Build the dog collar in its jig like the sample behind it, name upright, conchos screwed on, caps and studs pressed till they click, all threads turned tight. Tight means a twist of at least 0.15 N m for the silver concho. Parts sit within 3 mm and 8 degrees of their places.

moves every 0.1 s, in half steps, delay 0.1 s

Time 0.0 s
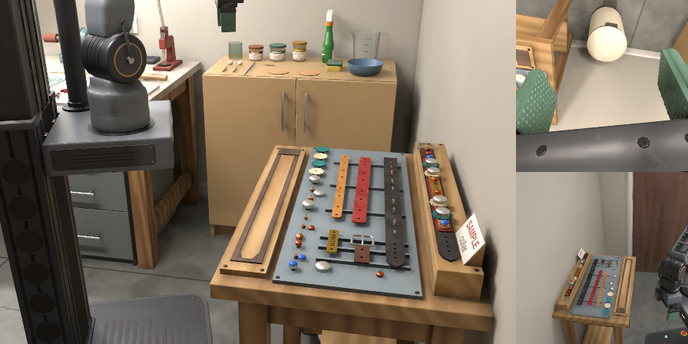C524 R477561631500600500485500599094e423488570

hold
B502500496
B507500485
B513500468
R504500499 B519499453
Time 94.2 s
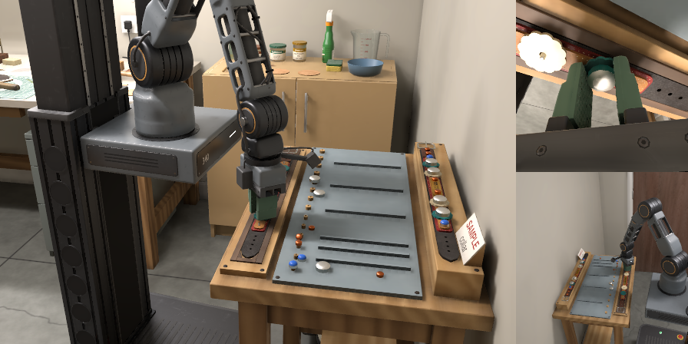C524 R500626481500600499534499406023e473503515

R500500500502564500500
R500500500500540500500
R500500500500516500500
hold
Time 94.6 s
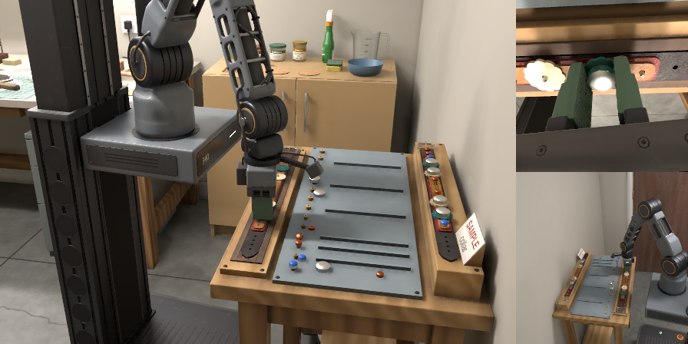C524 R499626481500600500492500400024e473503515

hold
R500500502500502500510
R500500502500502500507
hold
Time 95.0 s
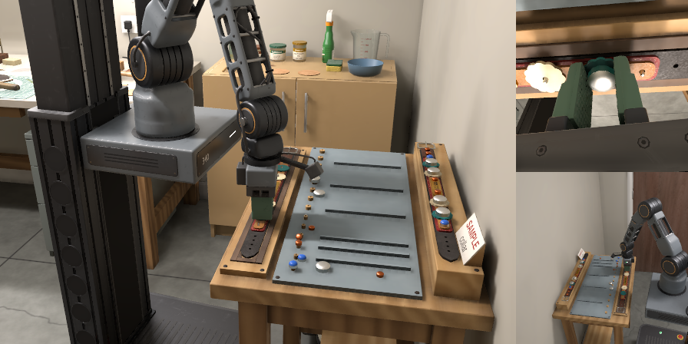C524 R500626481500600500490500400024e473503515

R500500500
hold
hold
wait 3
R500488500
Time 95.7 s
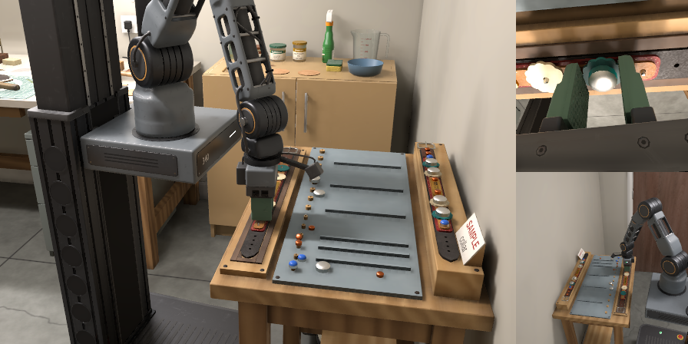C524 R500626482500600500490500401030e473503515

R502476502500496500506
R512474510500472500500
R523480521500444500500
R535488527500422500500
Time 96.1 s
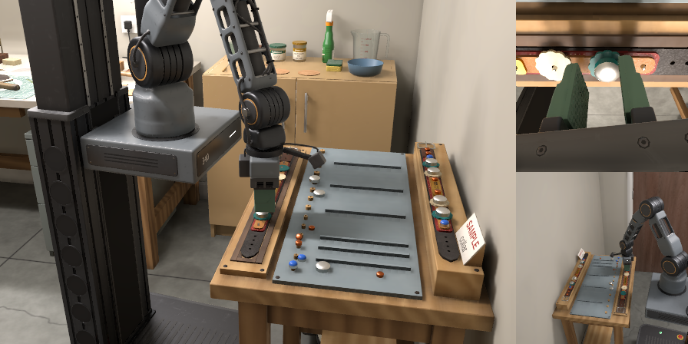C524 R501622483500600500504500400031e472501517

R539494532500408500500
R542498534500402500500
R542500534502402500500
R540500534502404500500
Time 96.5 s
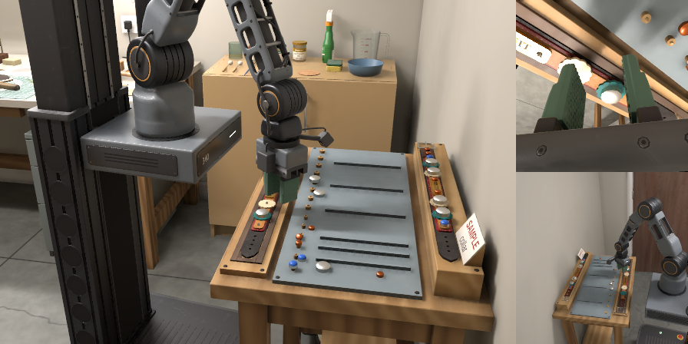C524 R509621489500600499560500420036e475500522

R542500534500404500500
R542500534500402500500
R540500534502402500500
R540500534502404500500
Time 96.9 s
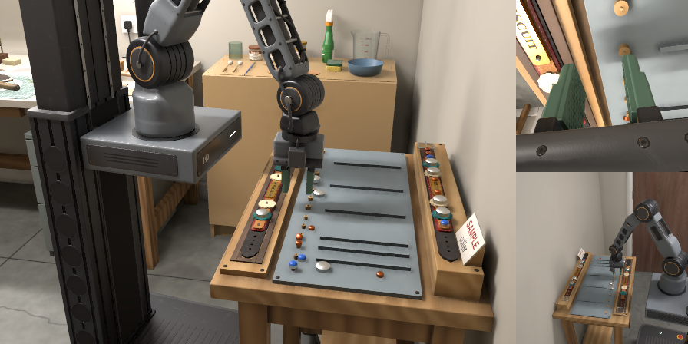C524 R519621498500600500600500491036e479501525

R542500534500404498500
R542502534500402498500
R541502532500402500500
R537506531500402500500
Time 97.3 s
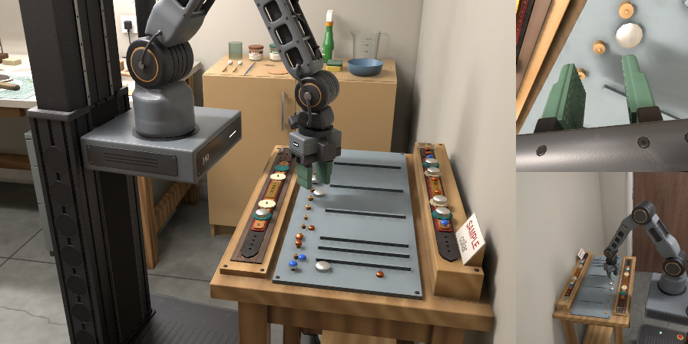C524 R528621505500600500580500560036e484502529

R533510527500406500500
R523514519500416500500
R512518510502430500500
R505512503502458500500
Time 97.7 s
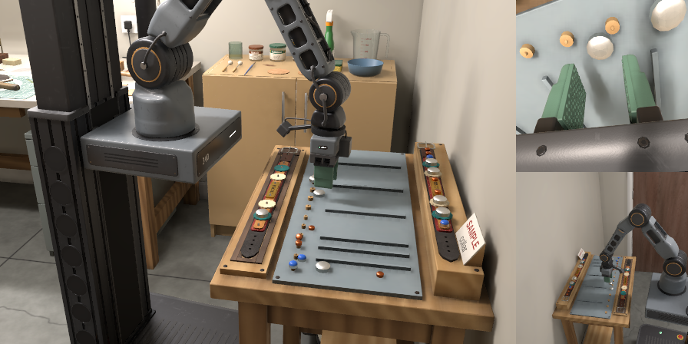C524 R534624511500600500525501597036e488505531

hold
hold
R500514500500500498500
R500526500500498498500
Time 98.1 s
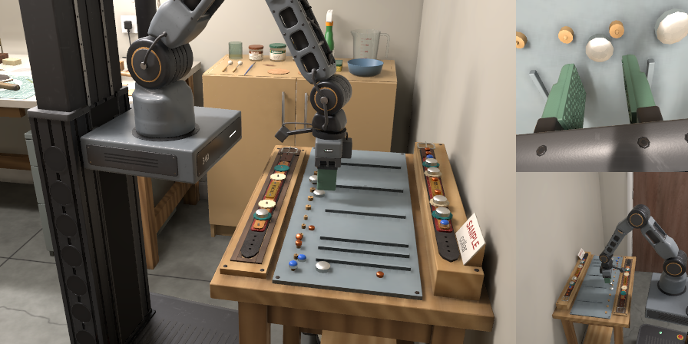C524 R534625511500600500513500599036e490506531

R498528500500498500500
R498520500
R500512500500498500500
hold
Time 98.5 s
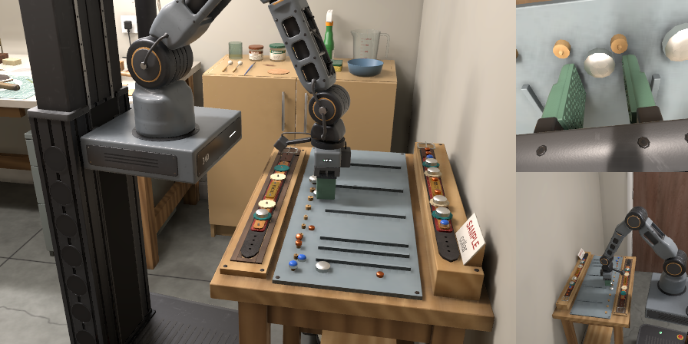C524 R534630511500600500512500599036e492508530

R500502500
R500500500500500500477
hold
R500500500
hold
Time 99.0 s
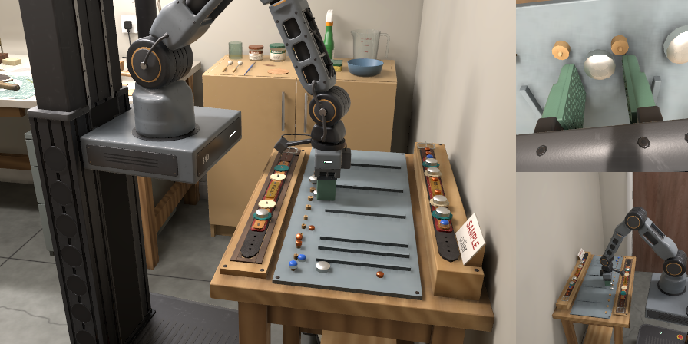C524 R534631511500600500511500599036e493509530

hold
hold
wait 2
R500490500
R498478498500496500500
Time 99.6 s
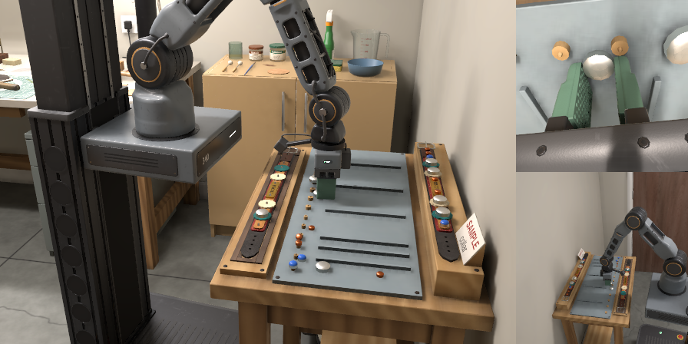C524 R534631511500600500511500599024e493509529

R487462494500478500500
R472454488500456500500
R448466478500438500500
R428486469500426502500
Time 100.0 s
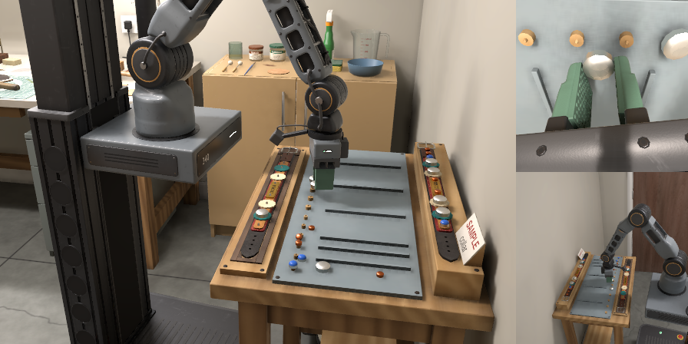C524 R531623510501600500494500600024e487504531

R424498465498422500500
R424500465498422500500
R426500467500422500500
R433502470500424502500
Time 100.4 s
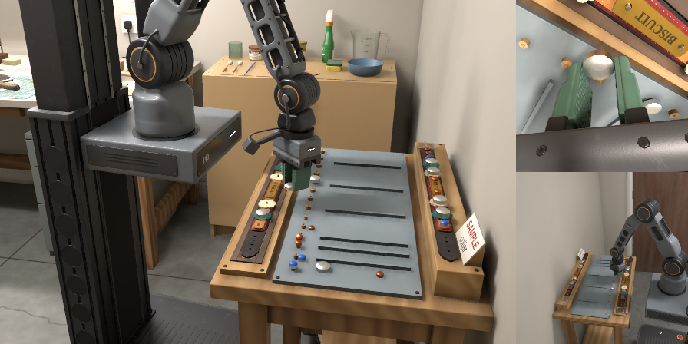C524 R515621502501600500441501581024e478500528

R450510477498430500500
R470516486498444500500
R485512494500468502500
R493504497500488500500
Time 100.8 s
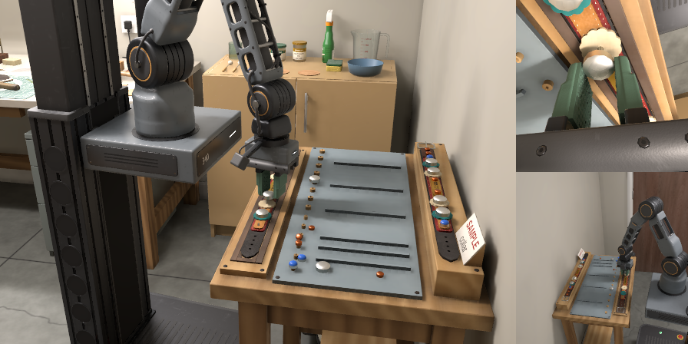C524 R504623497501600500409501542024e474499524

R500500500
hold
hold
hold
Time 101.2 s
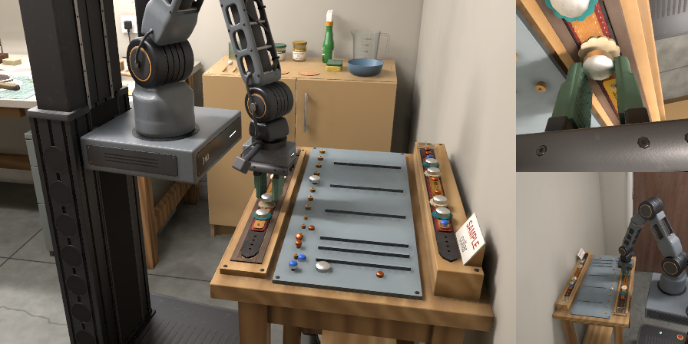C524 R503624497501600500407501537024e474499524

hold
R500504500
R500506500
R500506500
R500504500
R500504500
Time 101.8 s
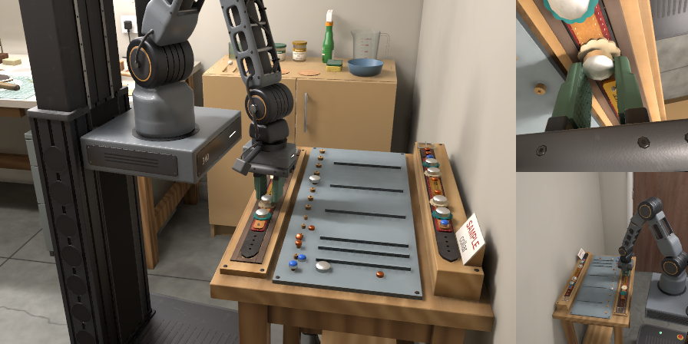C524 R503625497501600500407501537024e475500523

R500504500
hold
hold
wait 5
R500500500500548500500
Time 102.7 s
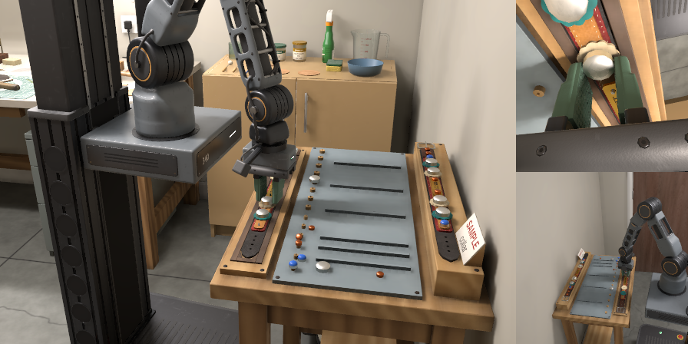C524 R503626497501600500407501537024e475500523

R500500500500598500500
R500500502500616500500
R495500505502612502500
R497500505500464502500
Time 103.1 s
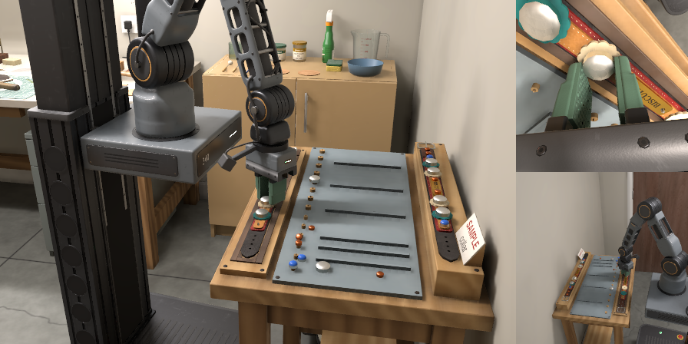C524 R504625496502600499442502581024e475500523

hold
hold
hold
R498500502500500500500
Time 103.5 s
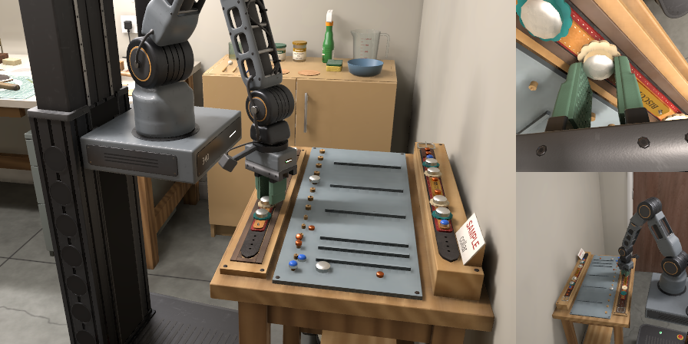C524 R504625496501600499430502571024e475500523

R498500502500500500510
R498500502500500500507
hold
hold
hold
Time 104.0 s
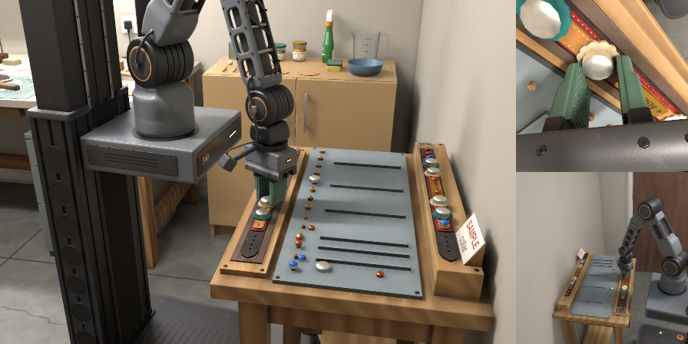C524 R504626496501600499430502571032e475500523

hold
R497500496
R490500487502500502500
R485500484502484502500
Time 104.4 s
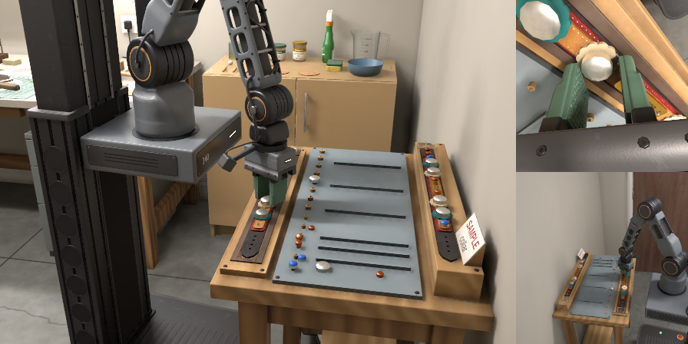C524 R504626496501600499430502571031e475500523

R490500489500446502500
R498500498500414500500
R500500500500404500500
R498500498500402500500
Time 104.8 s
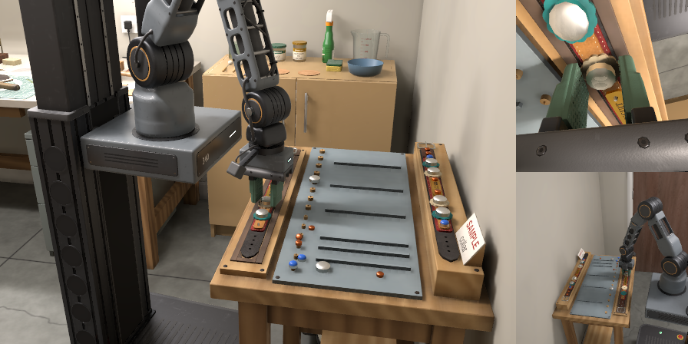C524 R502626494500600500406500533031e474500521

R500498500500400500500
R500498500500416498500
R500500500500456498500
R500500500500486500500
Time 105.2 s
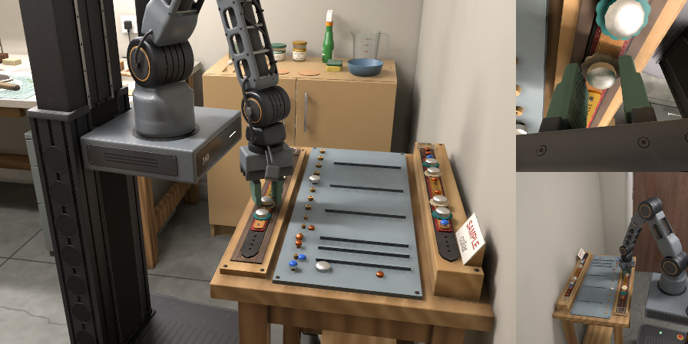C524 R502625494500600500404500473031e474500521

R500500500
hold
hold
R502500500
R502502500500500500483
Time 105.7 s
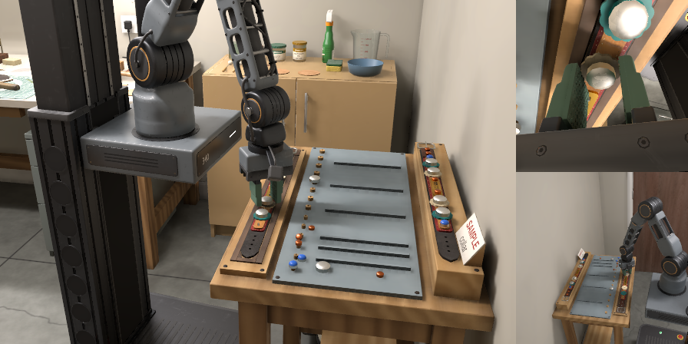C524 R502625494500600500406500467031e474500521

hold
hold
hold
hold
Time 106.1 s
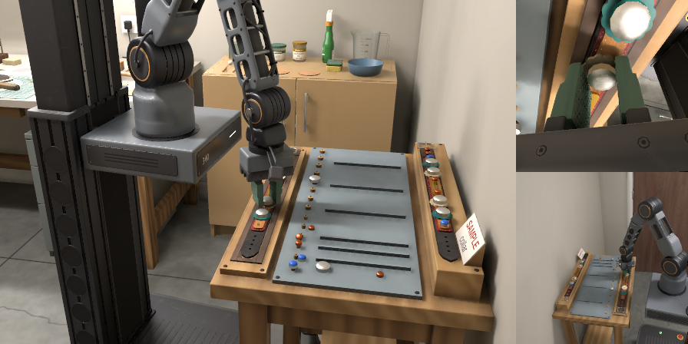C524 R502626494500600500406500467024e474500521

hold
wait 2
R500500500500548500500
R500500500500596500500
R500500500500614500500
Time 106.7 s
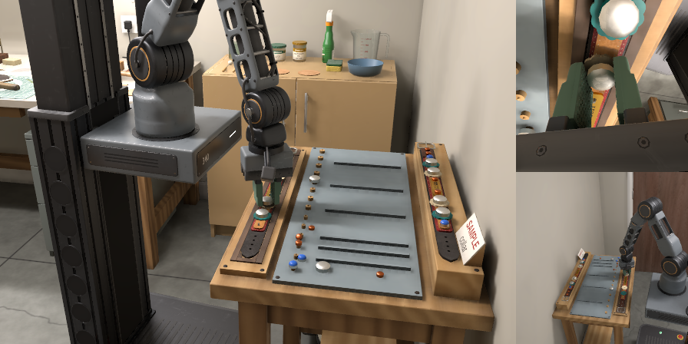C524 R502626494501600500400501491023e474500521

R500500500500614502500
R500500500500614502500
R500500500500614500500
R498500500500614500500
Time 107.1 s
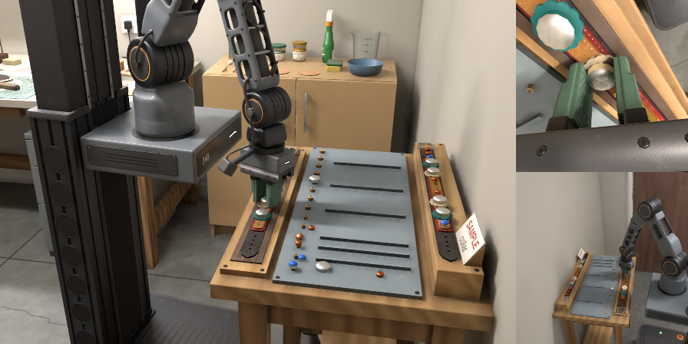C524 R502626494500600500428500570023e474500521

R498500500502616500500
R498500500502614500500
R498500502502614502500
R498500502502614502500
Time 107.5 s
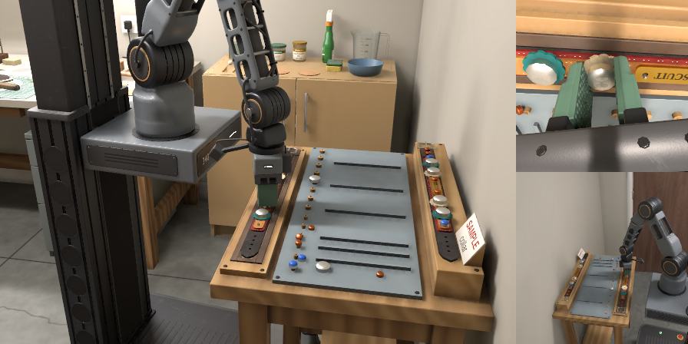C524 R502626494501600499507500600023e474500521

R498500502502614502500
R498500502502614500500
R498500502502614500500
R498500502500616500500
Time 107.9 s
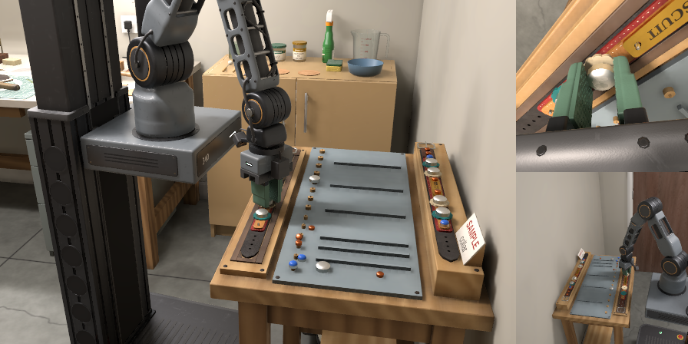C524 R502626494501600500580500560023e474500521

R499500504500616502500
R501500504502614500500
R501500504502614500500
R501500504502616500500
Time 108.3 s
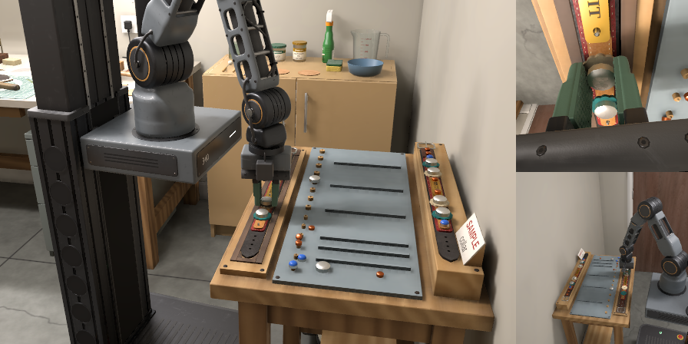C524 R502626493500600500598500479023e474500521

R501500504500614500500
R501500504500614500500
R501500504500614500500
R501500504502616500500
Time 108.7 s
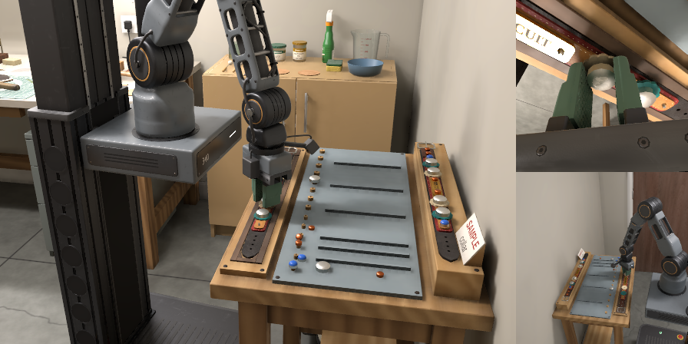C524 R502626494500600500557500418023e475500521

R500500502500616500500
R500500502500614500500
R500500502500606500510
R500500502500566500507
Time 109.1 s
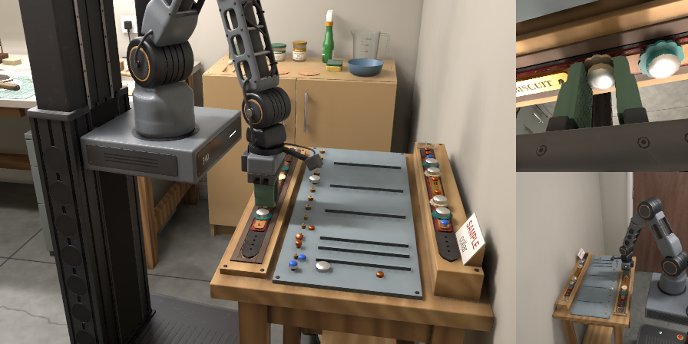C524 R502626494500600500474500404023e475500521

R500500502500524500500
hold
R500500500500500500500
hold
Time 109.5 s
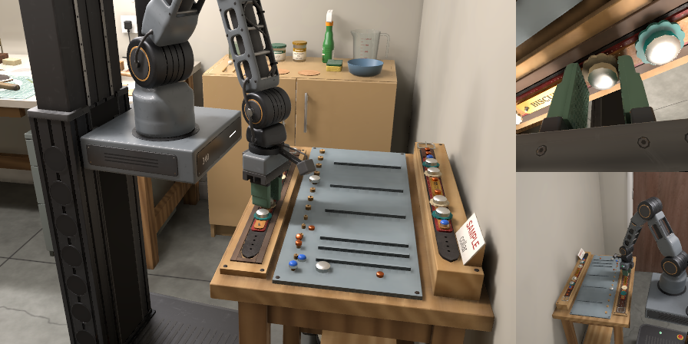C524 R502626494500600500446500416030e475500521

R500500500500492500500
R500500500500452500500
R500500500500410500500
R500500500500392500500
R502498500500390500500
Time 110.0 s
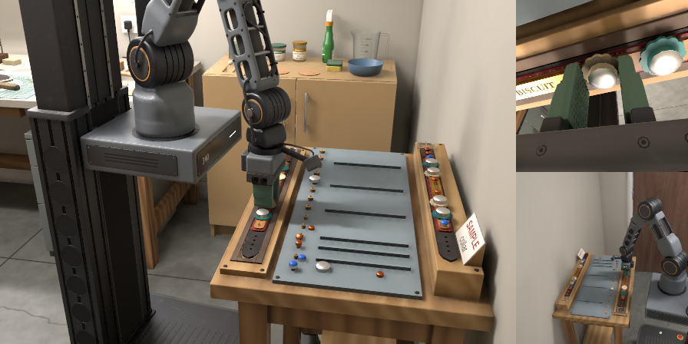C524 R502626494500600500478500402030e475500521

R500498500500390500500
R500500500500388500500
R500500500500388500500
R500500500500386500500
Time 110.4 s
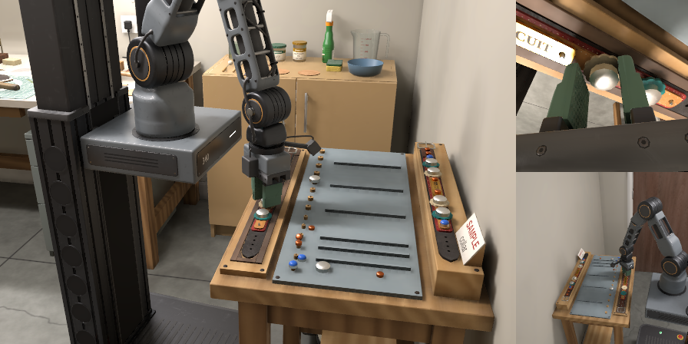C524 R502626494500600500558500419030e475500521

R500500500500386500500
R500500500500388500500
R500500500502388500500
R500500500502390500500
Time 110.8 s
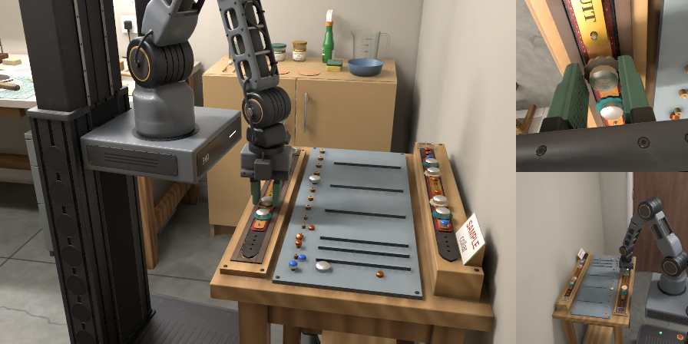C524 R502626494500600500600500490030e475500521

R500500498500388500500
R500500500500386500500
R500498500500388500500
R500498500500388498500
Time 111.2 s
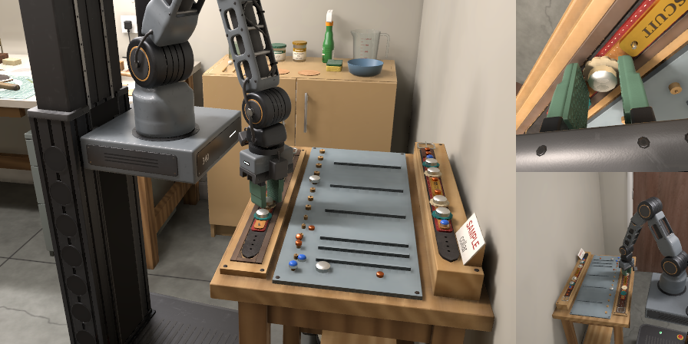C524 R502626494500600500573500568030e475500521

R500500500500388498500
R500500500500388500500
R500500500500388500500
R500500500500388500500
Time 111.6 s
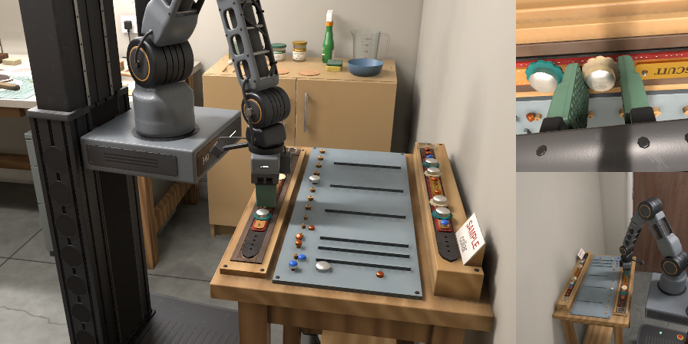C524 R502626494500600500498500600030e474500521

R500500500498388500500
R500500500498386500500
R500500500500390500500
R500500500500390500500
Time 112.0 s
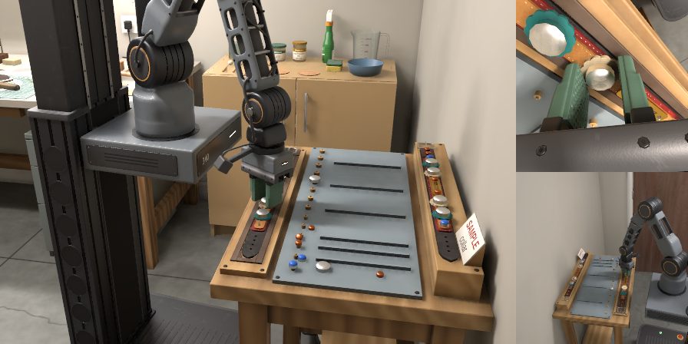C524 R502626494500600500424500564030e474500521

R500500500500388500500
R500498500500396500484
R500498500500434500500
R500500500
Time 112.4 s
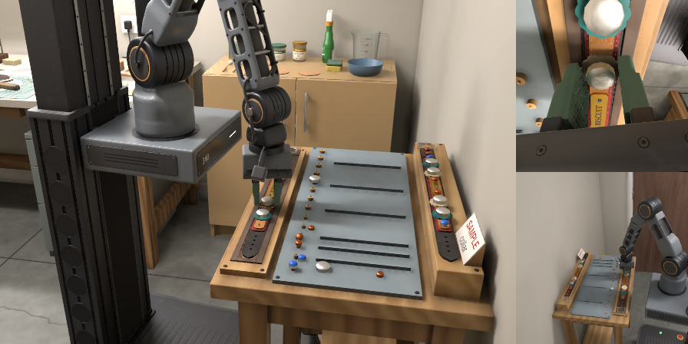C524 R502626494500600500401500488030e474500521

hold
hold
hold
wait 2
R500500500500546500500
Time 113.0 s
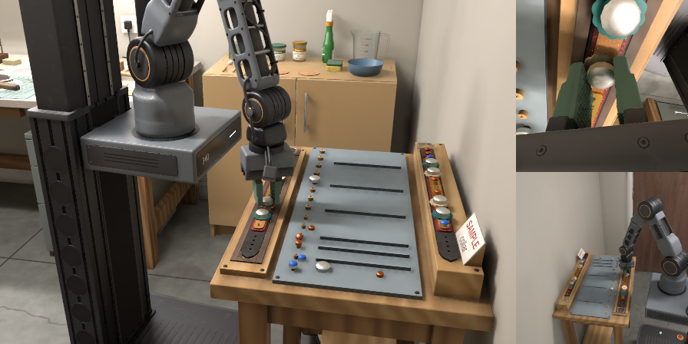C524 R502625494500600500402500478023e474500521

R500500500500594500500
R500500500500610500500
R500500500500610500500
R500500500500612500500
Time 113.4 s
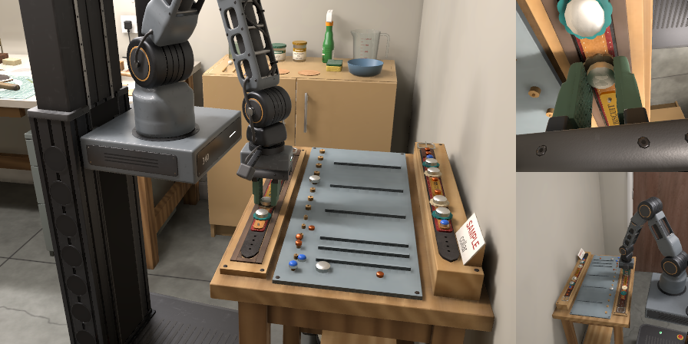C524 R502625494500600500405500533023e474500521

R500500500500610500500
R498500500500612500500
R498502500500612500500
R498502500500612500500
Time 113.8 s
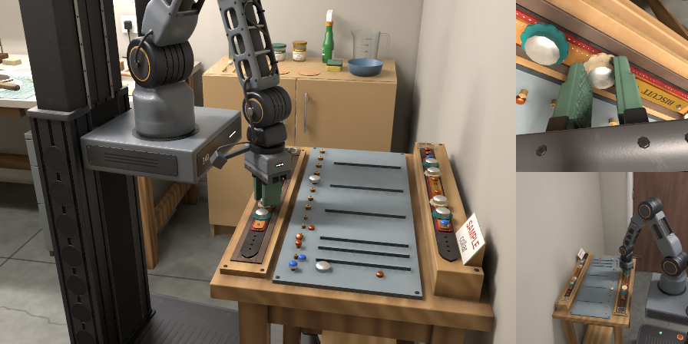C524 R502625494500600500461500592023e474500521

R498502502502612500500
R498502502502612500500
R498502502500612502500
R498502502500612502500
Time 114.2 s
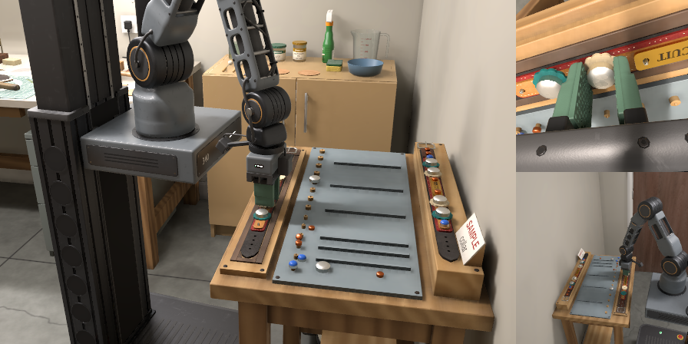C524 R502626494501600500543500590023e474500521

R498502502500612500500
R499502504500612500500
R499502504502612500500
R499502504502612500500
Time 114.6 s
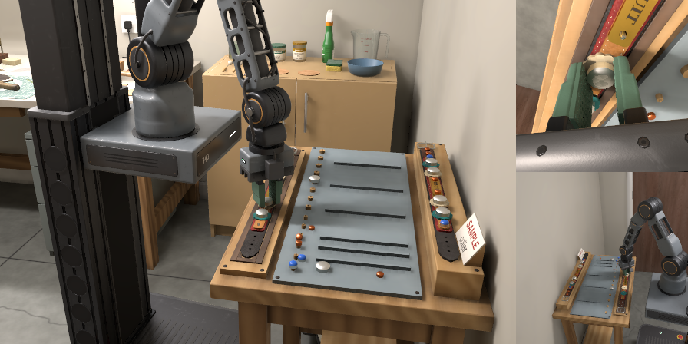C524 R502626493500600499593500538023e474500521

R501502504502610500500
R501502504502612500500
R501502504500612500500
R501502504500612500500
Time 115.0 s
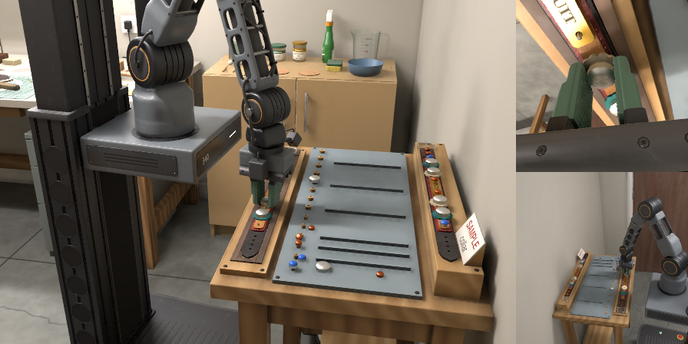C524 R502626493500600500585500447023e474500521

R501502504502610500500
R503502504502612500500
R503502504500612500500
R500502502500612500500
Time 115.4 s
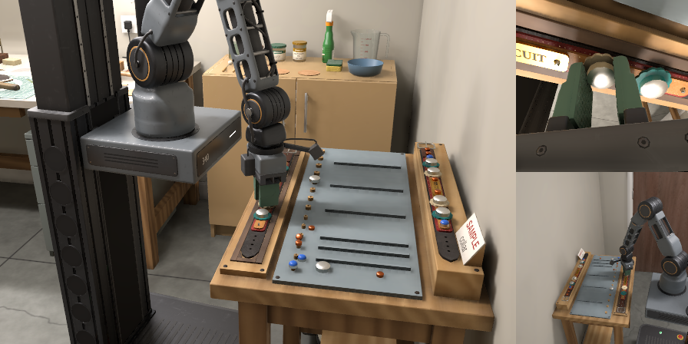C524 R502626494500600500517500401023e474500521

R500502502502604500510
R500502502502564500507
R500502502500522500500
hold
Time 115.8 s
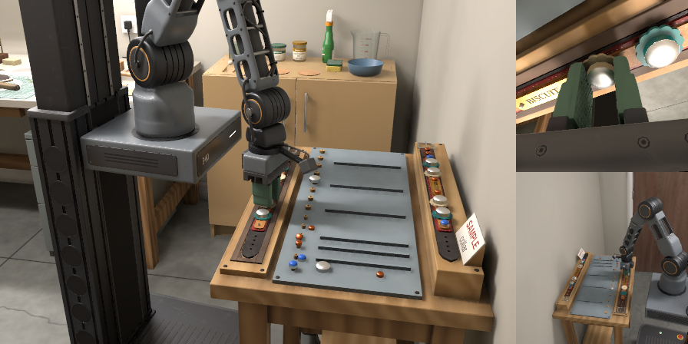C524 R502626494500600500450500413023e474500521

hold
hold
R502498500500492500500
R502498500500454500500
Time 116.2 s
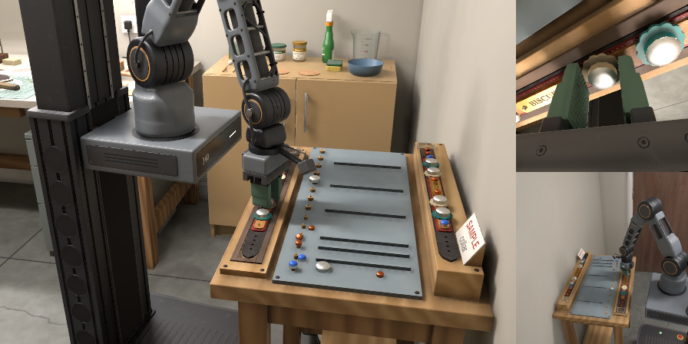C524 R502626494500600500449500414030e475500521

R500500498500412500500
R500500498500392500500
R500500500500388500500
R500500502500386500500
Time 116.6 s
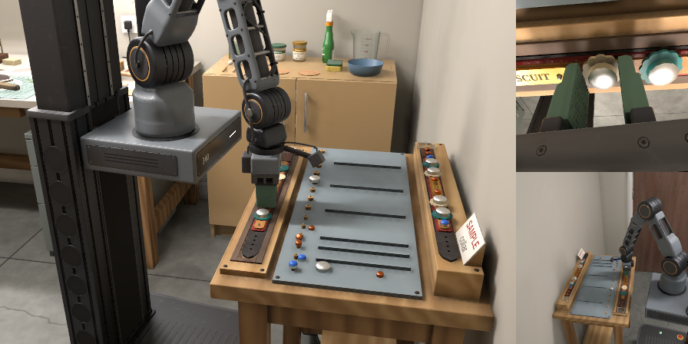C524 R502626494500600500490500400030e475500521

R500500500500388500500
R500500500500388500500
R500500500500388500500
R500500500500388500500
